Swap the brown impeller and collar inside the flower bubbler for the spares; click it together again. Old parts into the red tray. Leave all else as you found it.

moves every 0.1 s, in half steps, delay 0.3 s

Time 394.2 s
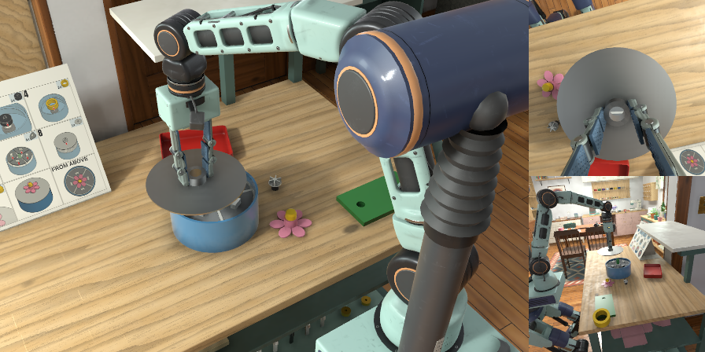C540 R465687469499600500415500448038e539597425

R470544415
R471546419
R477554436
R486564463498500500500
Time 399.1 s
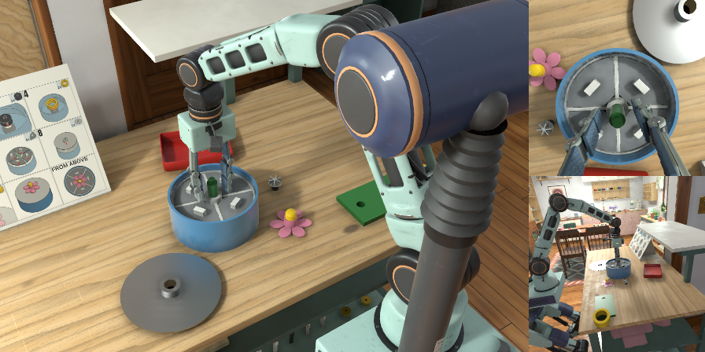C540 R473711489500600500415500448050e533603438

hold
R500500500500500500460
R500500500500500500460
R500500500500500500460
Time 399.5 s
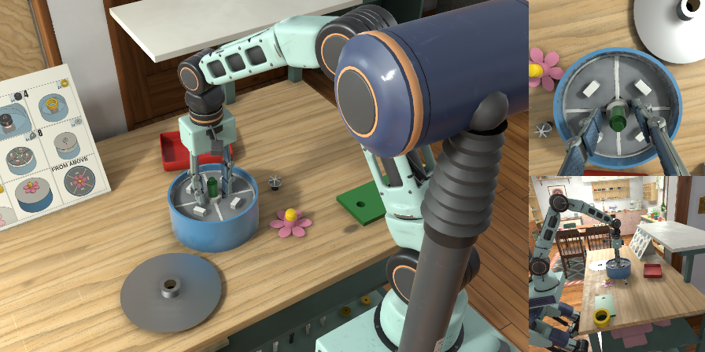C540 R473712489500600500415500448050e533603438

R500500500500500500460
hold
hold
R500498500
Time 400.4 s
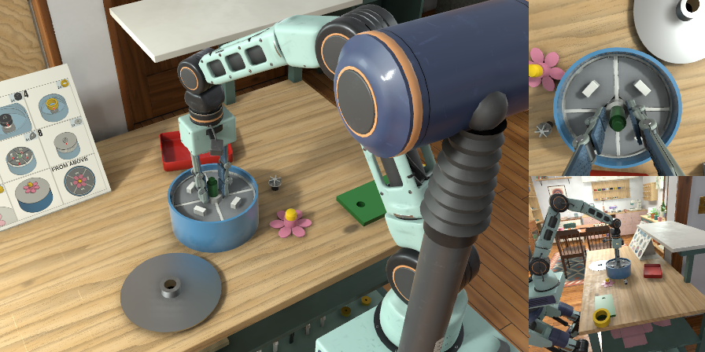C540 R473709489500600500415500448034e534602438

R498434500
R486444500
R468458498
R439480497
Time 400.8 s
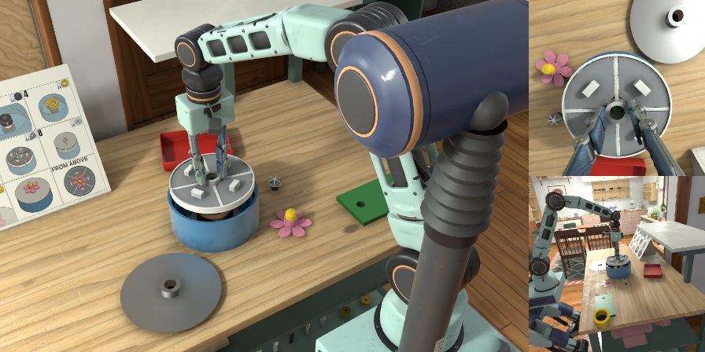C540 R473694489500600500415500448034e537600434

R413500496
R401512493
R395516494
R393522494
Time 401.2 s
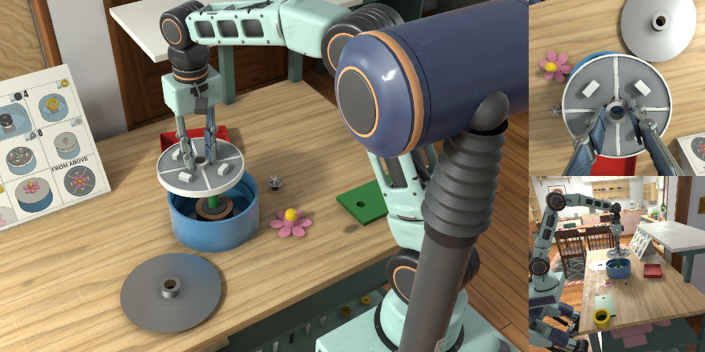C540 R463688489501600500415500448034e529604438

R397528494
R401534493
R409542494
R433558498
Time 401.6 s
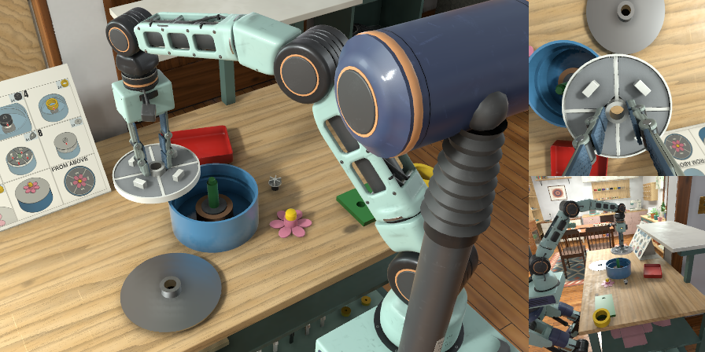C540 R440693488501600499415501448034e512618443

R464572498
R486584500
R496588500
R502574502
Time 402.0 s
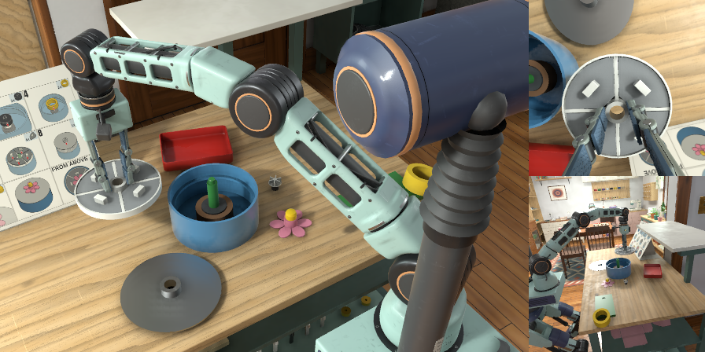C540 R423704487501600500415501448034e499633446

R502552502
R502532500
R502522500
hold
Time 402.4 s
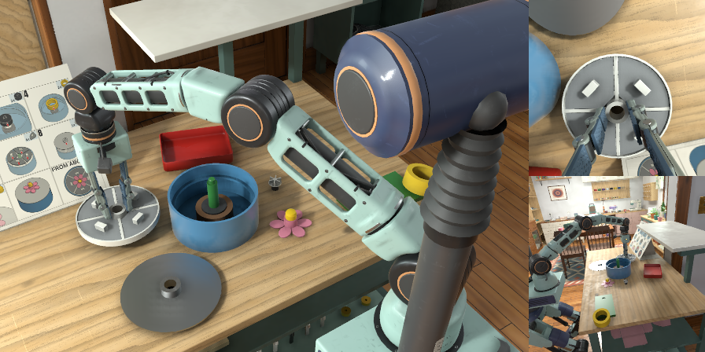C540 R422722487500600500415500448034e498636447

R500502500
hold
hold
R500502500500500500522
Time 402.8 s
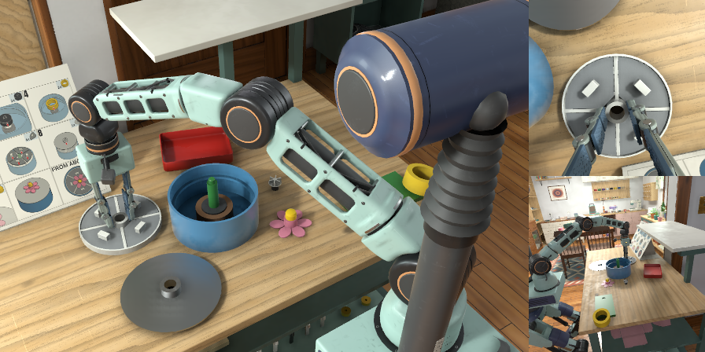C540 R422725487500600500415500448034e497636447

hold
hold
hold
hold
hold
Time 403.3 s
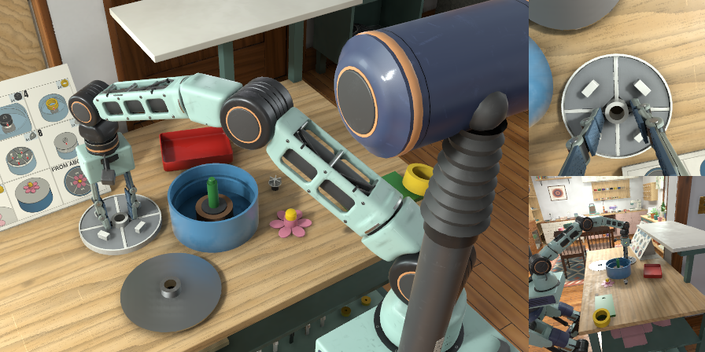C540 R422726487500600500415500448057e497637447

R500490500
R500474500
R502452500
R504430500502500502500
R520416502506500503500
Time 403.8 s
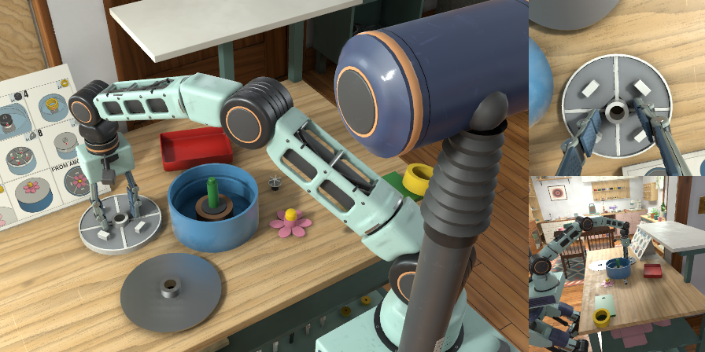C540 R422724487500600500415500448057e498636447

R549418503513500507500
R571426504519500512500
R585438502522500514500
R593452501524500513500
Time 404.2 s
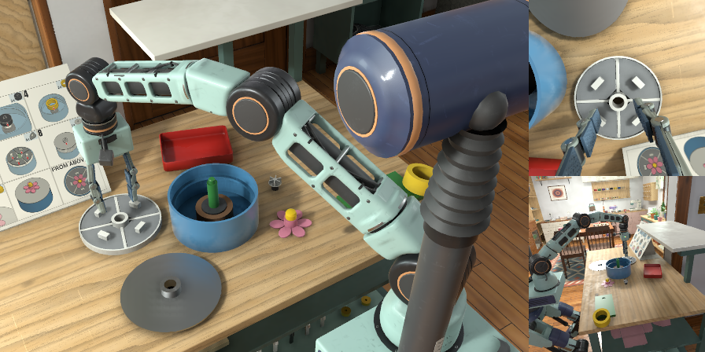C540 R427707487497600505415500448056e506623443

R599460503524500513500
R599466501524500513500
R603474502526500513500
R601486503526500513500
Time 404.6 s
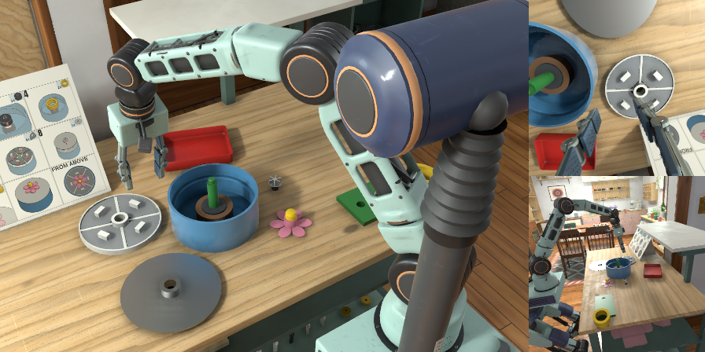C540 R444696487487597521415500448056e529601429

R593498501522502514500
R571512502517502508500
R542522501510500503500
R516524500504500502500
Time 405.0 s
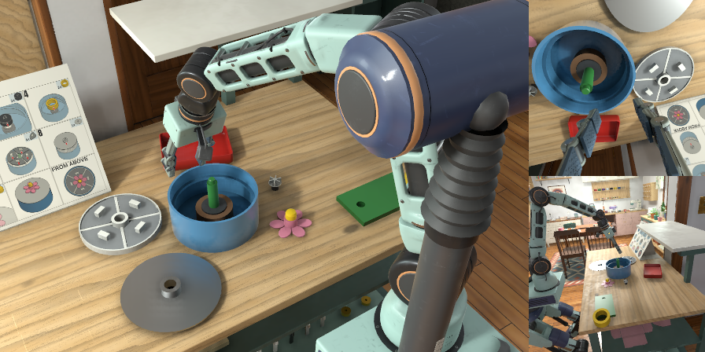C540 R466691488475589539415500447056e552592415

hold
hold
hold
R500502500
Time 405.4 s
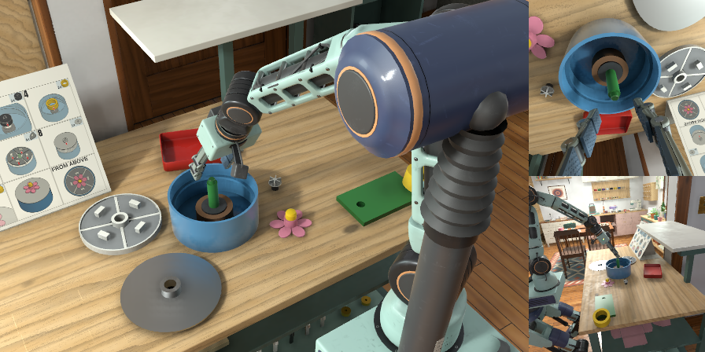C540 R474695488472584546415499448057e555591412

R500512500500500498537
R500528500
R500544498
R500558500
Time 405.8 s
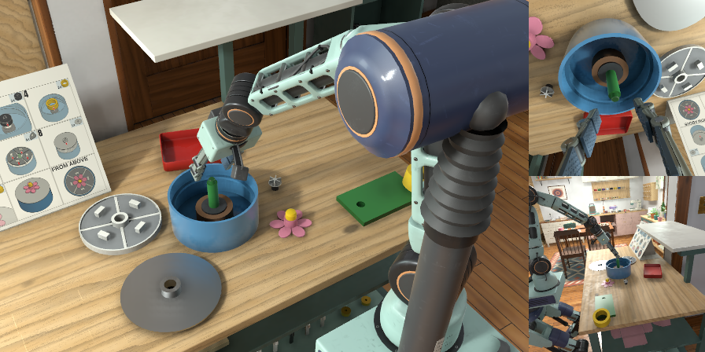C540 R474695488472585545415500448056e554592413

R500564500
R500566500
R502564500
R502560500
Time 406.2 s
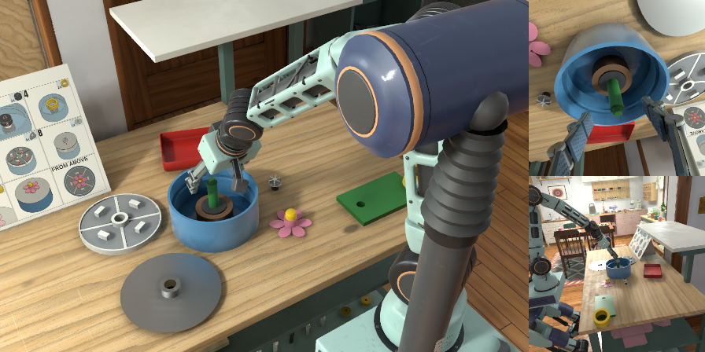C540 R474706488473585545415500448093e548593417

R500548500
R500534500
R500518500
R502506500e494502501
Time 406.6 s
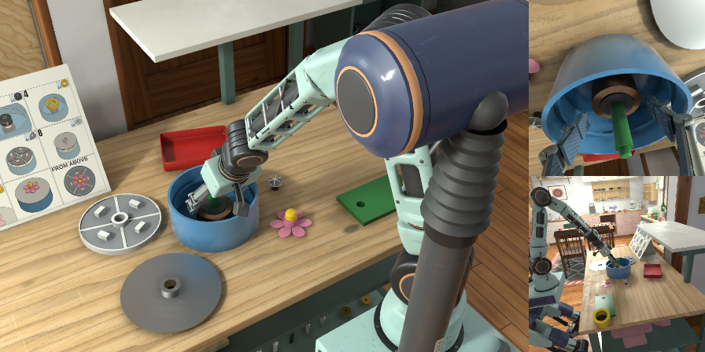C540 R474721488472585545415500448094e538596420

Re500500502
R500500500
hold
hold
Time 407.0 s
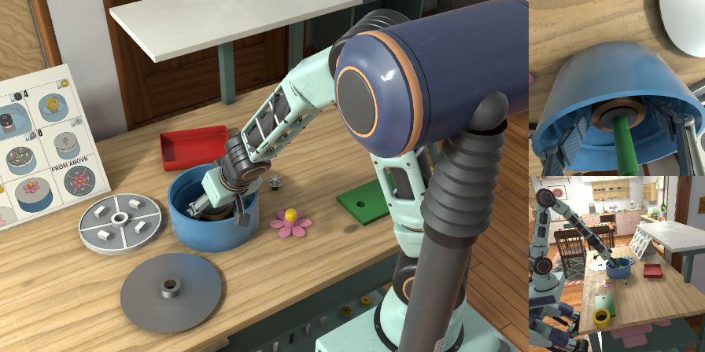C540 R474724488472585545415500448094e535596420

R498500496
R497500494
hold
hold
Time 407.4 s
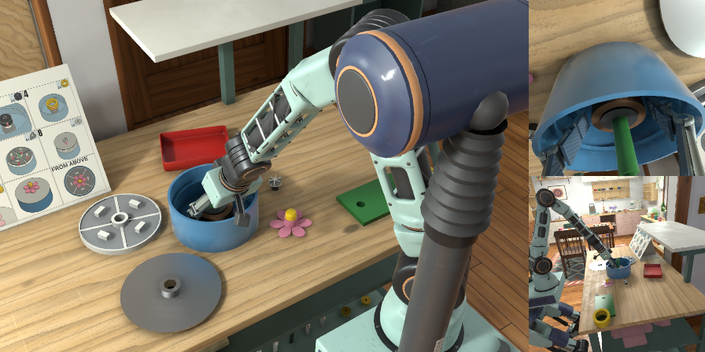C540 R473724487472585545415500448093e535597420

hold
R500500500500500500460
R500500500500500500460
R500500500500500500460
R500500500500500500460
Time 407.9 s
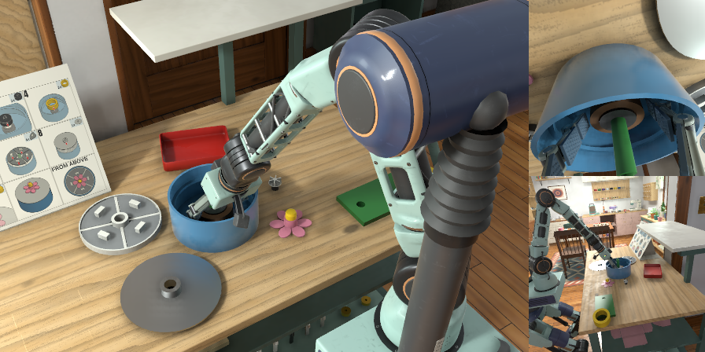C540 R473724487472585545415500448092e535597419

R500500500500500500490
R500500500500500500490
R500500500500500500490e505500506
Re510500515
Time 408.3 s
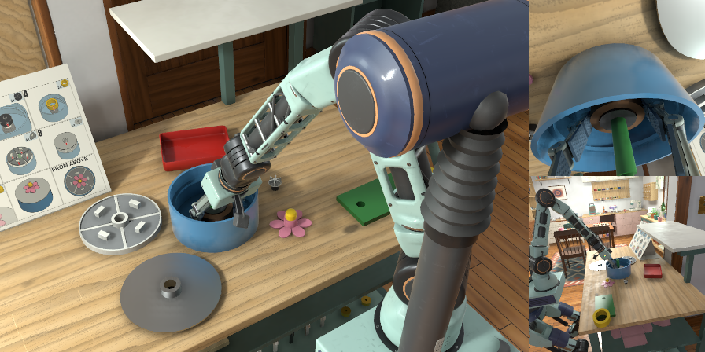C540 R473724487472585545415500448079e535597419

Re512500521
Re514500520
Re514500520
R500502500e515500522
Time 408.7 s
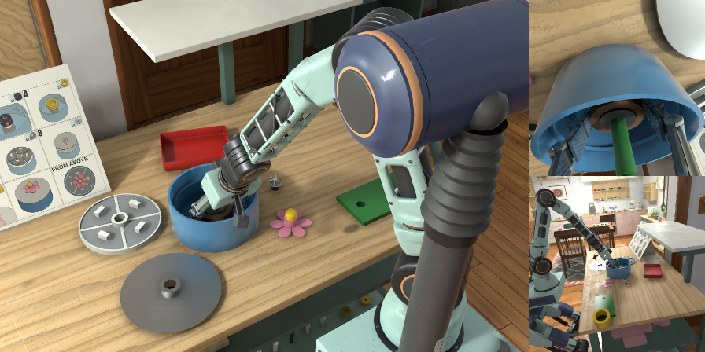C540 R473724487472585545415500448079e537596422

R500502498e515500522
Re515502522
Re515502522
Re515502524
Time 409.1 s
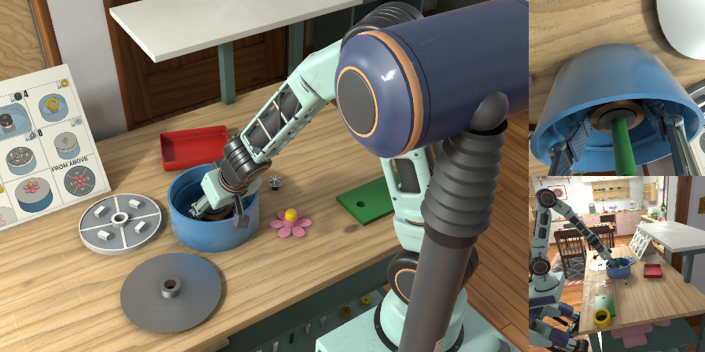C540 R473723487472585545415500448079e540596427

Re515504526
Re517504526
Re517506528
Re518506530
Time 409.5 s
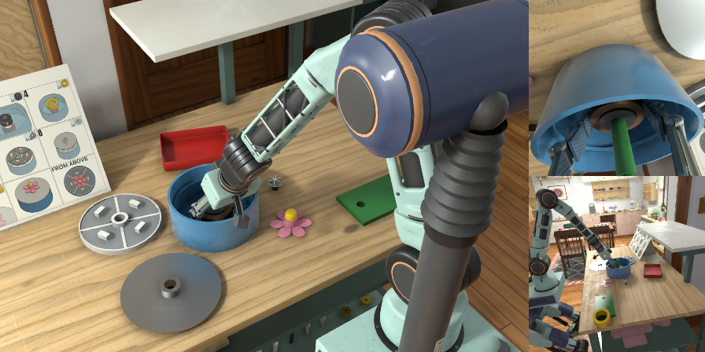C540 R473723487472585545415500448079e544597432

Re520508534
Re522510536
Re523512540
Re525516543
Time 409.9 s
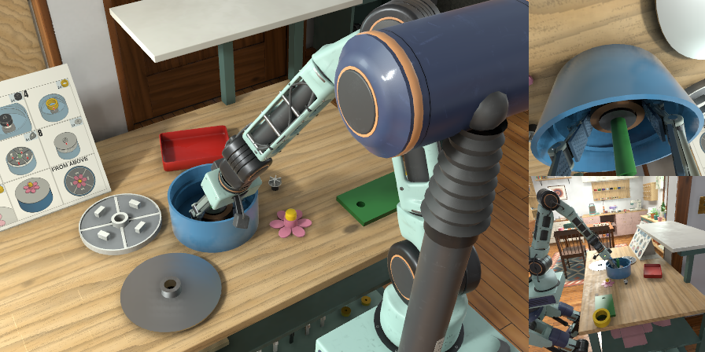C540 R473723487472585546415500448079e548598438

R500494498e524510530
R498478498e520496498
R498458498e519484470
R500440500e525476453
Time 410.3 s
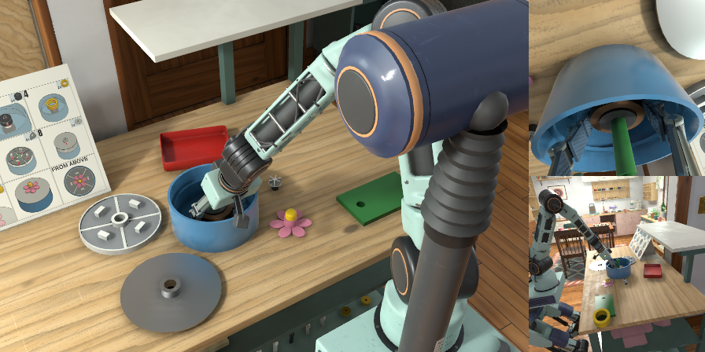C540 R473723487472585545415500448079e553601446

R498432500
R498430500
R498432500500500500500
R500432502
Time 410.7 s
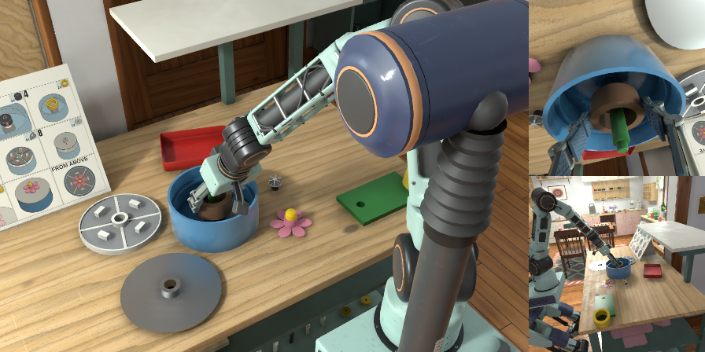C540 R473711487472585545415500448079e558596437

R500428502e521488453
R500424502e526492463
R496434521e517498486
R492454549e502504518
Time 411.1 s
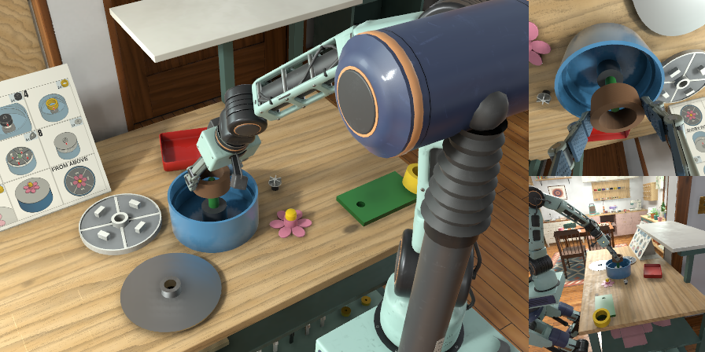C540 R473696487472585545415500447079e563593426

R485482578e497514563
R483508597e495528597
R484530607e492538608
R484540605e487544600
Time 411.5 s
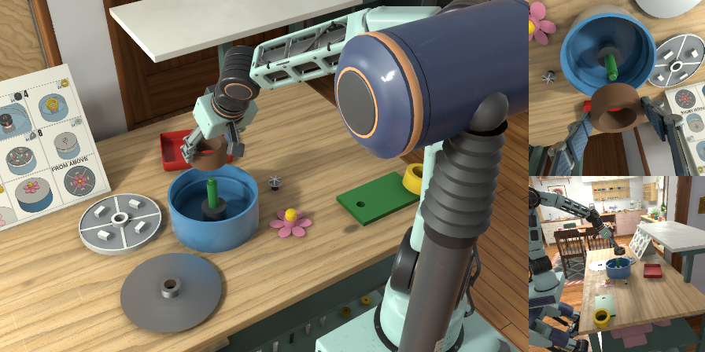C540 R472685497473585545415500448079e565594430

R483544601
R485548598
R485552596
R485558598
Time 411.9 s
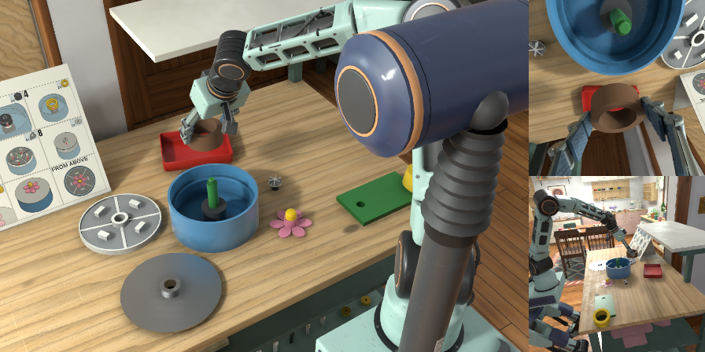C540 R468693520473585545415500448079e561604453

R486562592e480564569
R487562580e483564560
R491556559502500502500
R496546535
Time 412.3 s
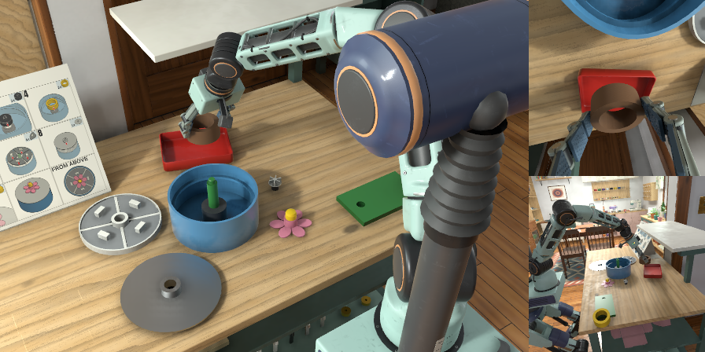C540 R465705540473585544415500448079e556617470

R498528514
R498512504
hold
hold
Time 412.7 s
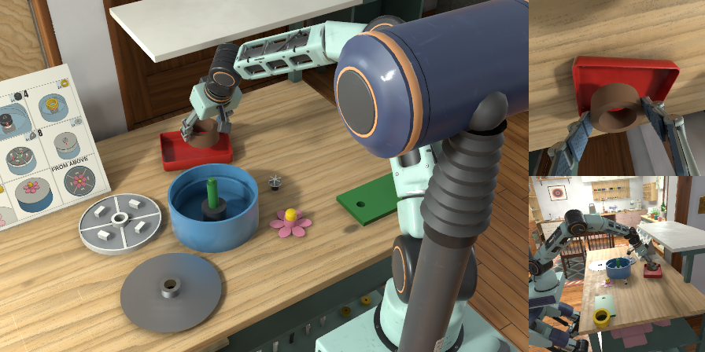C540 R463716549472585545415500448079e553625476

R502512500
R504526502
R502532502
R500528500
